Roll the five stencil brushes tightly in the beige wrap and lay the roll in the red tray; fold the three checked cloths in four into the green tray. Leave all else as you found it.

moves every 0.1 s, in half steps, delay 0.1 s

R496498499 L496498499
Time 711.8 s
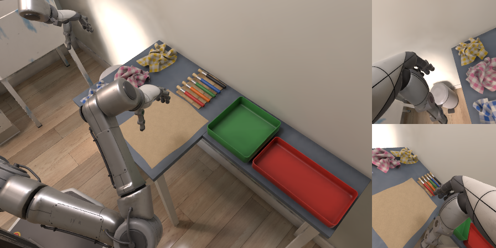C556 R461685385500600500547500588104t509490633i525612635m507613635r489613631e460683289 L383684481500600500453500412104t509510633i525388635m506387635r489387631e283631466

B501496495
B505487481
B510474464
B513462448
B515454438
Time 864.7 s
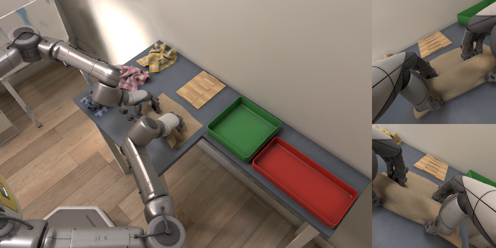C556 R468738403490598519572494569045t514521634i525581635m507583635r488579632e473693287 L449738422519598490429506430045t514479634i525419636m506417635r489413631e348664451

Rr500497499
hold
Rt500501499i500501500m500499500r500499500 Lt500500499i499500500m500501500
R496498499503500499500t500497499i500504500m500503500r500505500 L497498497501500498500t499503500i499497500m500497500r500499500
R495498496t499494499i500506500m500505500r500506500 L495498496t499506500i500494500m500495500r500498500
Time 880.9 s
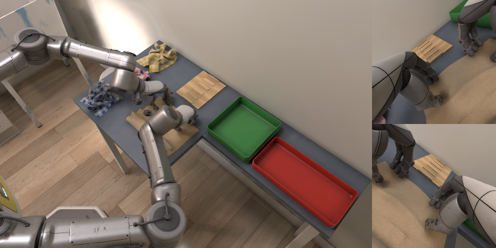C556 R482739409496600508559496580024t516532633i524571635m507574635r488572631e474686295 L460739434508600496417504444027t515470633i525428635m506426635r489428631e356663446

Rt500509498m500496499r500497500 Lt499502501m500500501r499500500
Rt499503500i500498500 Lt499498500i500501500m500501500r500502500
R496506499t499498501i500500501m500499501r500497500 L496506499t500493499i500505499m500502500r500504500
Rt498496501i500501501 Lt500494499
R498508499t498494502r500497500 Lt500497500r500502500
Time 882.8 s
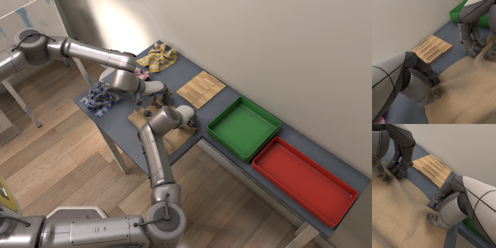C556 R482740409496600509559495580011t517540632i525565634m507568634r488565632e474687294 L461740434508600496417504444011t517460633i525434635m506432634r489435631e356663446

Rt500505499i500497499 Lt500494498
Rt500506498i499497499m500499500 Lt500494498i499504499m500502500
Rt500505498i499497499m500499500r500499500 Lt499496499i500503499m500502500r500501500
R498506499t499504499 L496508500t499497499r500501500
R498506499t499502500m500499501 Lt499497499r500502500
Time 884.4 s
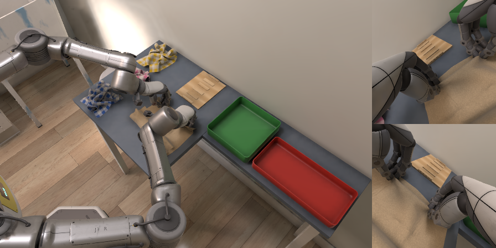C556 R482740409497600509559495581000t518546631i525560634m507562633r489560631e474687295 L461740434509600496417505444000t518453632i524438634m507438633r489440631e356663446

R499508497t500505499i499496499 Lt500495498i499505499
Rt500505499r500499500 Lt500495498
Rt500505498m500499501 L496508500t500495498
Rt500506498i499495499r500499500 Lt500495498m500501500r500501500
Rt500506498r500499500 Lt500494498
Rt500506498 Lt500494498i500505498
Rt500507497i499494498m500499500r500499500 Lt500494498
Rt500511496i499492497m500498500 Lt500491496i499507497m500502500
R499508497t501517493i499489496m499496499 L496506499t501485493i498511496m499504499
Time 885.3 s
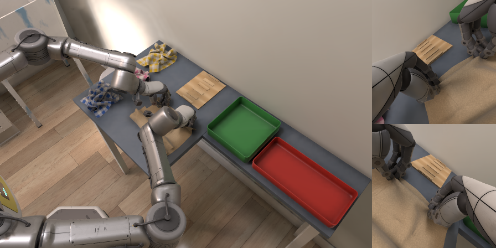C556 R483740409496600509559495581000t518546632i524560635m507561633r489558631e474687294 L461740435509600496417505444000t518452632i525439634m507439633r489441631e355663446

R499506497t501518492i499488495 L496504499t501484493
R497502497t501518492i498488495m499496499r500499500 L496500499t501484493
R497496497t501518492 L496496499t501484493i498512496
R495490496t501517492m500497499 L494490498t501484493m500502500r500501500
R493482495t501517492i498487495r500499500 L493482495501498498500t501484492i498513495
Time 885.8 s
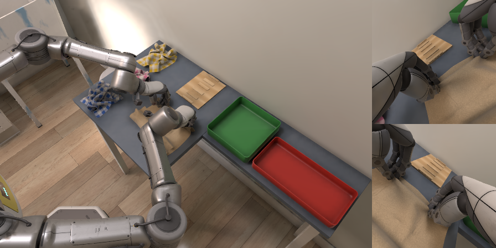C556 R482739409496600508559496580000t518548632i525560635m506558633r489557631e475687294 L460739434508600496417504444000t518452632i524439635m506442633r489442631e355663447

R490472492501500498500t501517492 L490474492t501483492m500503499
R488468491t501517492 L489470489501500498500t501483492r500501500
R489468489503500499500t501517492m500497499 L489468489503500499500t501483492
R487470489503500499500t501517492 L489468489503500499500t501483492
R486470486t501517492 L485468488501500498500t501483492
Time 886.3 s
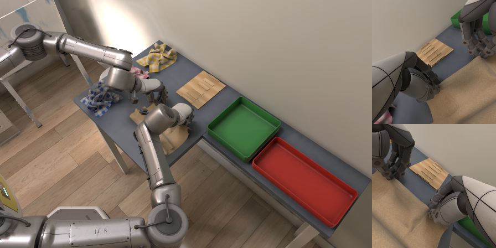C556 R480732406497599510559494580000t518548632i526560635m506558633r489556631e476684291 L458732432510599497418507444000t518452632i524439635m506442633r489443631e353658448

R484470486501500498500t501518492 L482470485501500498500t501483492
R480470484503500497500t501518492 L480472484501500498500t501483492
R479472482t501518492 L479472482501500498500t501483492
R478474479t501518492i497486495r500499500 L478472479501500496500t501483492
R476476478501500498500t501518492 L477474476t501483492
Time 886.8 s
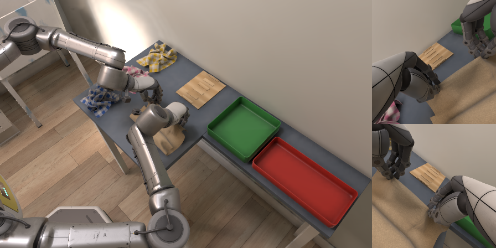C556 R476725402499599512559491580000t518548632i526561635m506558633r489556631e477681287 L454725428512599498418509444000t518452632i524439635m506442633r489443631e350653450

R476478478503500499500t501518492 L474478478503500499500t501483492
R475482476503500499500t501518492m500496499e503490486 L474482478t501483492
R473484475t502518492 L474486473501500498500t501483492
R471488474501500498500t502519491i497485494 L472488472501500498500t501483492
R471492474503500499500t502519491r500499500 L471492474501500498500t501483492
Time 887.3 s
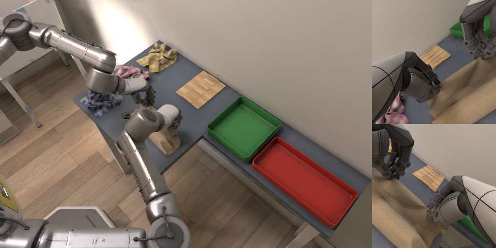C556 R470721396501599514559489580000t518548632i525560635m506557634r489556631e477680282 L448721422514599500418512444000t518452632i524439635m506442633r489443631e347650452

R470496476503500499500t502519491 L473494475503500499500t501483492
R475500476t502519491 L473500475503500499500t501483492
R475504476501500498500t502519491 L475504476501500498500t501483492
R474508478t502519491m500496498 L474510478501500498500t501483492
R474510478501500498500t502519491 L474510478t501483492
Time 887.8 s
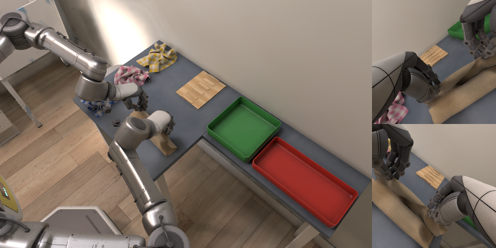C556 R463721390502599515559487579000t518548632i525560635m506557634r489555631e477682277 L441721416516599501419514444000t518452632i524439635m506442633r489443631e346650452

R478510479503500499500t502519491 L476510478t501483492
R479510482t502519491 L478512479501500498500t501483492
R480512484t502519491 L481514482t501483492
R483514487501500498500t502519491 L484514486503500499500t501483492
R485516488t502519491 L487514489t501483492
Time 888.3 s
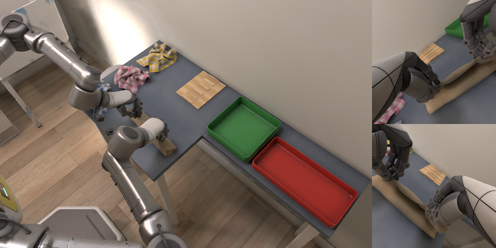C556 R459725386503599517559485579000t518548632i525560635m506557634r489555631e475686274 L437725411517598502419516444000t518452632i524439635m506442633r489443631e345652453

R487516489503500499500t502519491 L489514489501500498500t501483492
R489516489t502519491e496508492 L488514491t501483492
R490514492501500498500t502519491 L490514492501498498500t501483492
R493508495501500498500t502519491 L491510495t501483492
R493506495t502519491 L493506495501500498500t501483492
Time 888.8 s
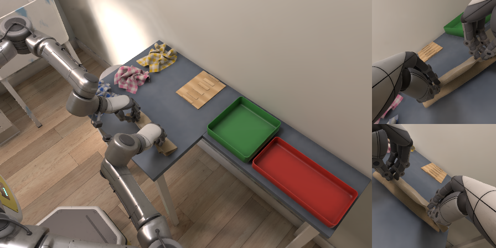C556 R456729384504598518559483579000t518548632i525560635m506557634r489555631e474689272 L435729409518598503419517443000t518452632i524439635m506442633r489443631e346655452

Rt502519491 Lt501483492
Rt502519491 Lt501483492
Rt502519491 Lt501483492
Rt502519491 Lt501483492
Rt502519491 Lt501483492
Rt502519491 Lt501483492
R496500499t502519491 L496500499t501483492
R494504498503500499500t502519491 L495504496t501483492
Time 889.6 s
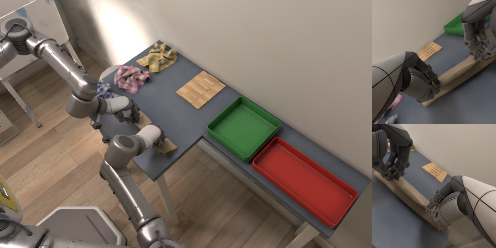C556 R456729383504598518559483579000t518548632i525560635m506557634r489555631e474689272 L434729409519598503419517444000t518452632i524439635m506442633r489443631e346656452

R493508495t502519491 L493508495503500499500t501483492
R491508495503500499500t502519491 L493510495t501483492
R491508495t502519491 L494510493501500498500t501483492
R491510495501502498500t502519491 L494510493501500498500t501483492
R493510495t502519491 L493510495t501483492
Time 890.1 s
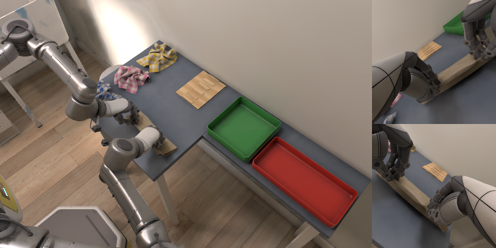C556 R455731382505598520559481579000t518548632i525560635m506557634r489555631e473692270 L433731408520598504419519444000t518452632i524439635m506442633r489443631e346658452

R493508495503500499500t502519491 L493510495501500498500t501483492
R495508496t502519491 L495508496t501483492
R495508496501500498500t502519491 L495508496501500498500t501483492
R494508498501500498500t502519491 L495508496t501483492
R496506499t502519491 L496506499501500498500t501483492
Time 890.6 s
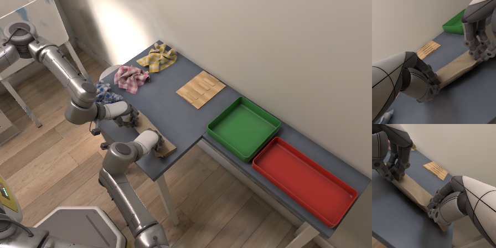C556 R454734381506598521559480578000t518548632i525560635m506557634r489555631e472695269 L432734407521598505420520444000t518452632i524439635m506442633r489443631e346660452

R496504499t502519491 L496504499t501483492
Rt502519491 Lt501483492
R498500499t502519491 Lt501483492
Rt502519491 Lt501483492
Rt502519491 Lt501483492
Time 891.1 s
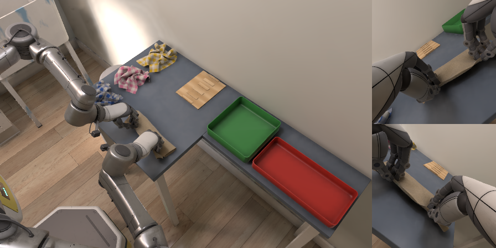C556 R454735381506598521559479578000t518548632i525560635m506557634r489555631e471695269 L432735407522598505420521444000t518452632i524439635m506442633r489443631e346661452

Rt502519491 Lt501483492
Rt501515494i498488495m500498499r500502500 Lt501487494i499511496m500501499r500499500
Rt499502498i499496498m500503500r500506501 Lt499499499i499504499m501497501r500495500
Rt498491501i499504499m501507501r500508500 Lt498510502i500497500m501493502r500492500
Rt498487502i499505500m501508502r500508500 Lt498513503i500495501m501493503r500492500
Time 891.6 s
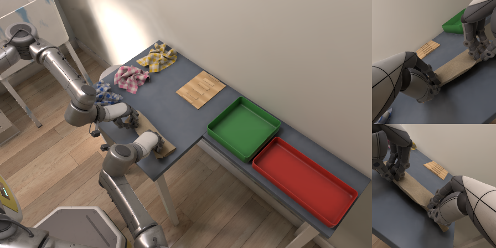C556 R454735381506598521559479578000t518547632i525560635m506559634r489558632e471695269 L432735407522598505420521444000t518453632i525439635m506441633r489440631e346661452

Rt498487503i500506501r500507500 Lt498513503i500494501m500494502
Rt499493502i500503501r500504500 Lt499506501i500497500m500498500
Rt500498500
Rt500501500 Lt500499500
hold
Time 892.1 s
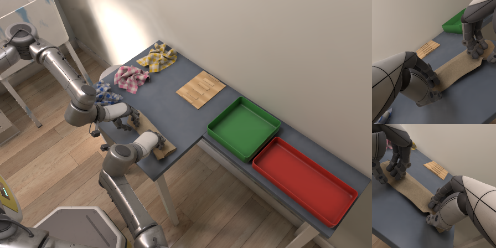C556 R454735381506598521559479578015t516535635i525566636m507566636r489566631e471695269 L432735407522598505420521444014t516465634i525434635m507434635r489434631e346661452

hold
R496498499t500499500i500501500m500501500r500501500 Lt500501500m500499501r500499500
R494498498 L496498499t500502500i500498501m500498501r500498500
R493498495t500498500i500502500m500503500r500503500 L493498495t500503500m500497500r500498500
R493500495t500499500i500501500m500501500r500501500 L491500495t500501500m500498500
R493500495t499497500i500503500m500504500r500504500 L492500493t500503500i500497500m500497500r500497500
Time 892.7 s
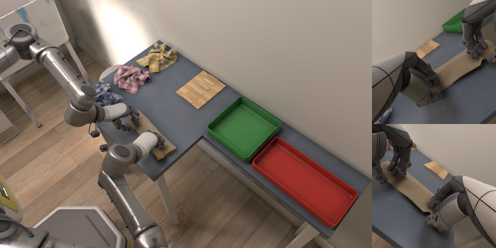C556 R453735381506598521559479578018t516534635i525567636m507568636r489568631e471696268 L431735406522598505420521444019t516467634i525432636m507432635r489432631e346661452

R491500495t500499500i500501500m499500500r500501500 L492500493t500501500i500499500m500499500r500499500
R492500493t499496500i500504500m500503500r500503500 L492500493499500502500t499504500i500496500m500496500r500496500
R492502493497500501500t500500499i500501500m500500499r500499500 L493502495499500504500t500501500i500499500m500499500r500499500
R491502495492500505500t500497500i500503500m500504500r500503500 L493502495495500507500t500503500i500497500m500497500r500497500
R493504495489498507500 L493504495494502511500
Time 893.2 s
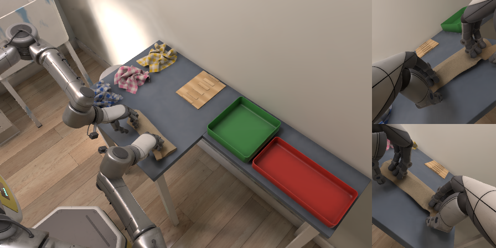C556 R451736379505598519559482578023t515531634i525571636m507570635r489570631e471696268 L430736405519598504419518444025t515470634i525429636m507429636r489428631e346661452

R493504497488498508500 L493504495491502512500
R495504496486500510500 L495504496491502514500
R493502495486500510500 L495504496491500514500
R493502495486498510500e512476515 L494502493491502514500
R491502495488498508500e510478514 L492502493491502512500
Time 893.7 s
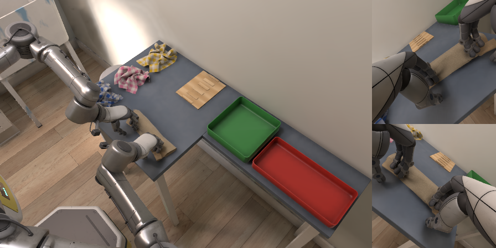C556 R450738378496600508559496580027t515529635i525572636m506573636r489573631e473691271 L428738403507600496417503444028t515471634i525427636m507427635r489427631e347660452

R490500492488498508500 L490500492491502512500
R488500491489500507500 L490500492492500510500
R488498491492500505500 L491498490493500506500
R488498491 L489498489496500505500
R489498489497500501500 L487500489
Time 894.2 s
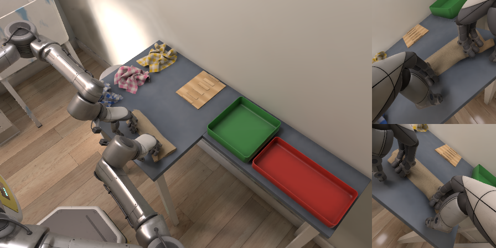C556 R447738375490600500559506581027t515529635i525572636m506573636r489573631e475688273 L426738401499599490417494445028t515471634i525427636m507427635r489427631e347659452

R487500489 L485500488
R485498488 L485500488
R487498489 L486498491
R489498489 L488498491
R490500492 L492498493
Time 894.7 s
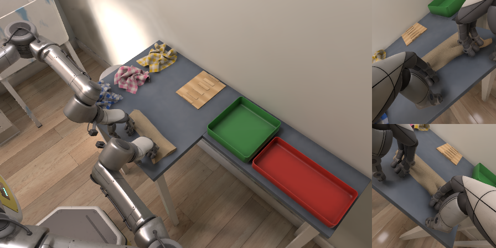C556 R445738372490600499559506581027t515529635i525572636m506573636r489573631e474689272 L423738398499599490417493445028t515471634i525427636m507427635r489427631e347659452

R491498495 L494498493
hold
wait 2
R497496501t500498500i500501500m500501500r500501500 L497496501t500501500i500499500m500499500r500499500
R497492501499500502500t500499500m500500499 L497492501499500502500
R497484503497498503500t499497500i500503500m500503500r500503500 L498484499499500504500t500503500i500497500m500497500r500497500
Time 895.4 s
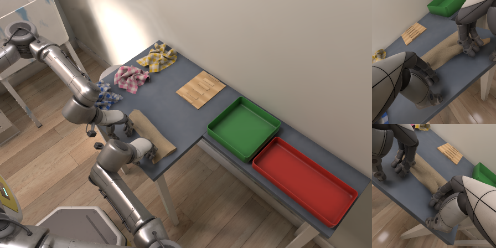C556 R444738372490600499559507581028t515529635i525573636m506573636r489574631e474689272 L422738397499599490417493445029t515472634i525427636m507427635r489426631e347659452

R496480505495498502500t500499500i500501500m500501500r500501500 L500480500497502503500t500501500i500499500m500499500r500499500
R495476507495500502500t499496500i500503500m500504501r500503500 L499478502497502503500t499504500i500497500m500497500r500497500
R497476507497500503500t500499500i500501500m500501500r500501500 L500476504497500503500t500501500i500500499m500499500r500499500
R503474510t499496500i500504500m500503500r500503500 L506474507499500504500t499504500i500496500m500496500r500496500
R508474512497500501500t500500499i500501500m500500499r501500500 L510474508t500501500i500499500m499500500r500499500
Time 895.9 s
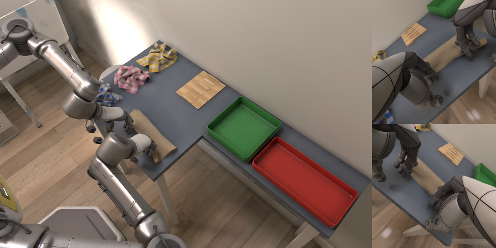C556 R443733373487599496558511581034t514525635i525576636m506576636r488577631e476685275 L423733398495599487417489445035t514475634i525425635m507424636r489423631e347655452

R512476513t500497500i500503500m500503500r500503500 L512476513499500502500t499503500i500496500m500497500r500497500
R513476516t500499500i500500499m500501500r500501500 L513476516t500501500i500499500m500499500r500499500
R513478518t499496500i500503500m500504500r500504500 L515478516t499504500i500496500m500496500r500496500
R515480518t500499500i500501500m500501500r500501500 L515482516t500501500i500499500m500499500r500499500
R515488516t499496500i500504500m500504500r500504500 L515488518t499504500i500497500m500497500r500497500
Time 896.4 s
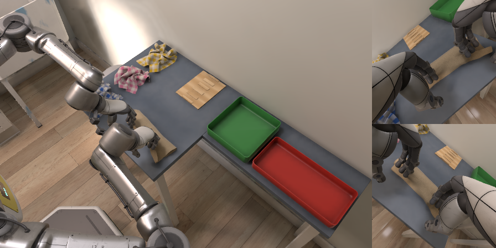C556 R447727377487599495558512581041t514522634i525579635m506580635r489580631e477680278 L427727402494599487417488445042t514478634i525420636m506420636r489419631e347651452

R517494517t499494500i500507500m500506500r500506500 L516494519t499506500i500494500m500494500r500495500
R517498517r500506500 L517500517
R515500516e501496509 L515502516r500496500
R512504513e501496509 L510504514i500499500
R509504510 L507506511
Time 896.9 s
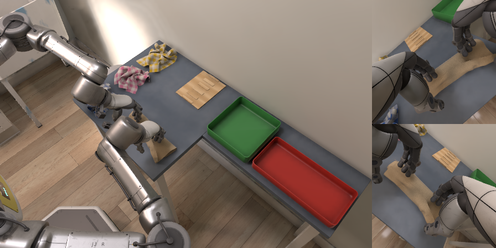C556 R452727382487599495558512581054t513516634i525586635m506586635r489586631e478679281 L432726406494599487417488445055t513484634i525414635m506414636r489414631e347651452

R506506507 L504508506
R502506505 L503506503
R499506502 L502504501
R500502500 L500502500
hold
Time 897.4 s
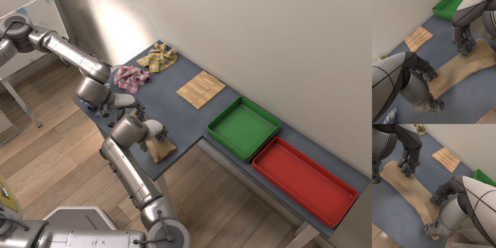C556 R453728383487599495558512581054t513516634i525586635m506586635r489586631e477680281 L433728408494599487417488445055t513485634i525414635m506414636r489413631e347653452

R498500499
hold
hold
hold
R496498499 L496500499
R495500496 L495500496
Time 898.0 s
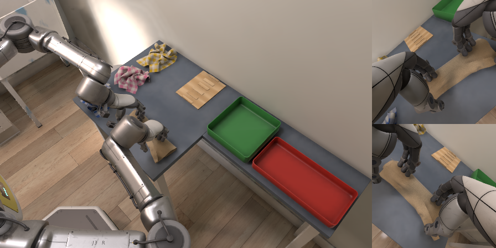C556 R453729383487599495558512581054t513516634i525586635m506586635r489586631e477680281 L433729407494599487417488445055t513485634i525414635m506414636r489413631e347653452

R493502495 L493502495
R491502495 L491502495
R491502495 L491502495
R491502495 L493502495
R492502493 L494504493
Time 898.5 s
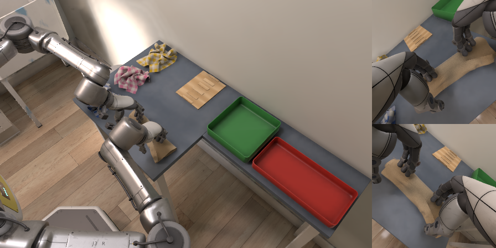C556 R452730382487599495558512581054t513516634i525586635m506586635r489586631e477681280 L432730406494599487417488445055t513485634i525414635m506414636r489413631e347653452

R494504493 L492504493
R494504493 L492504493
R491504495 L491504495
R491504495 L491504495
R491506495 L491506495
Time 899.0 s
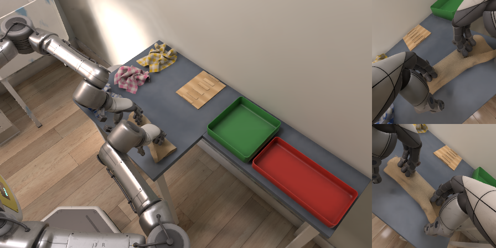C556 R450731380487599495558512581054t513516634i525586635m506586635r489586631e477682279 L430731405494599487417488445055t513485634i525414635m506414636r489413631e347654452

R492506493 L492506493
R492506493 L492506493
R492506493 L492506493
R491506495 L491506495
R491506495 L492506493
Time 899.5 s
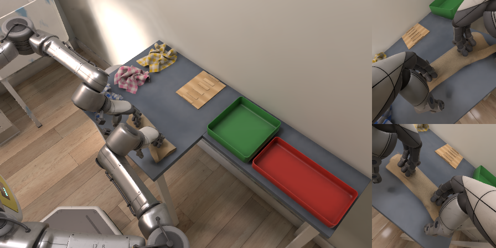C556 R449733379487599495558512581054t513516634i525586635m506586635r489586631e476684278 L429733403494599487417488445055t513485634i525414635m506414636r489413631e347655452

R492506493 L492506493
R492508493 L490508492
R490508492 L490508492
R490510492 L490508492
R490510492 L490506492
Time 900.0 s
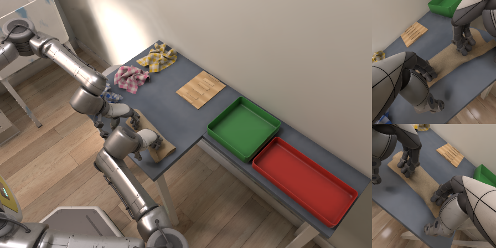C556 R447735377487599495558511581054t513516634i525586635m507586635r489586631e476685277 L426735401494599487417488445055t513485634i525414635m506414636r489413631e347657452

R491510490 L490506492
R489508489m500501501 L490506492
R488504491 L490504492
R488502491 L489502489
R488502491 L487502489
